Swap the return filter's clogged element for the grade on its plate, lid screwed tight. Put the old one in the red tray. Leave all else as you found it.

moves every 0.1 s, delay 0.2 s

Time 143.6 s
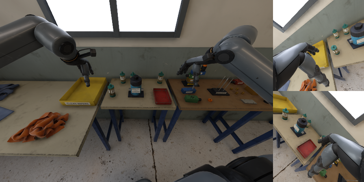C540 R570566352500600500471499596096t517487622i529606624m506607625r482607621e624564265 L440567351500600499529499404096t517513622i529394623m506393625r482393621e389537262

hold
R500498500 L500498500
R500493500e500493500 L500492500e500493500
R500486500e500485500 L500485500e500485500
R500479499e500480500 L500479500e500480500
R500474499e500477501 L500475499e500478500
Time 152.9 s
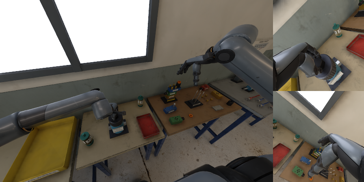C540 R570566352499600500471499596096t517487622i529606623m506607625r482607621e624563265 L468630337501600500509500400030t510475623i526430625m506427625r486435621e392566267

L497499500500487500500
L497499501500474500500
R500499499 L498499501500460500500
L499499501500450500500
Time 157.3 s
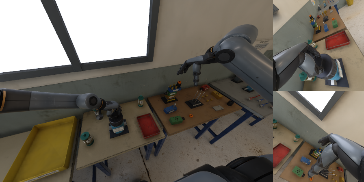C540 R570566352500600500471500596096t517487622i529606623m506607625r482607621e624563265 L467630337500600499427499432031t516476623i526429625m506429624r486435621e399531270

L501498499501505499500t500501500i500499500m500499500r500498500
L501498499501511500500t500501500i500498500m500498500r500497500e492514497
L499499500500524500500t501501500i500498500m500498500r500497500
L499500500500537500500t501506499i501494500m500494500r499492500
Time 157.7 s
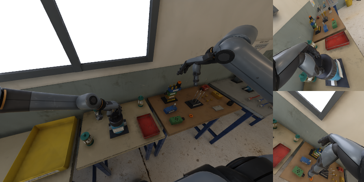C540 R570566352500600500471500596096t517487622i529606623m506607625r482607621e624563265 L468630337500600499424500434035t516479624i526428625m506427625r486434621e398531270

L498501501500547500500t501511499i501490500m500490500r499488500e502533510
L499501500500553500500t500508500i501493500m500492500r499488500
L500500500500556500500t500504500i500497500m500497500
L501500499499556501500t500500501m500501500
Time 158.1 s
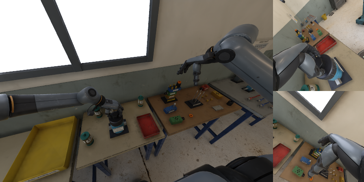C540 R570566352500600501471499596096t517487622i529606623m506607625r482607621e624563265 L467629337499600500402499479047t517485623i526422625m506421625r485426621e396544272

L500500499499556501500t500499500i500501500
L500499499500556501500
L499500499500557501500t500499500
L499500500500557501500
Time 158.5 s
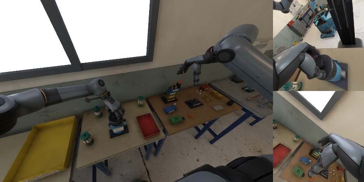C540 R570566352500600501471499596096t517487622i529606623m506607625r482607621e624563265 L467629337500600500419500559054t517489624i527419625m506418625r484419621e410552283

L500500500500556502500
L500500500501556502500
L499500501501557502500e530482506
L499499501501557502500
